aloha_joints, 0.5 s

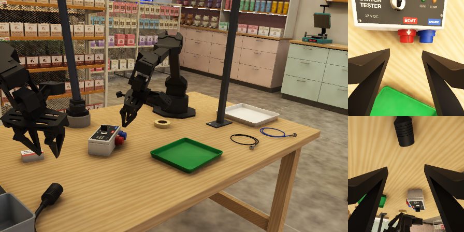R joints 15 16 89 22 78 -113, 452 -291 132, -12 35 -93, -85 -51 -8, 47. L joints 54 37 59 16 92 95, 307 30 104, -30 -6 -95, -64 75 16, 41. Camera 1154 -553 477, -69 65 -32, 66 75 8
[0.946, 0.654, 1.023, 0.284, 1.601, 1.663, 0.63, 0.254, 0.282, 1.553, 0.385, 1.355, -1.967, 0.71]

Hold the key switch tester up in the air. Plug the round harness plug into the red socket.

[0.971, 0.656, 1.122, 0.292, 1.494, 1.654, 0.63, 0.214, 0.406, 1.584, 0.408, 1.264, -2.232, 0.72]
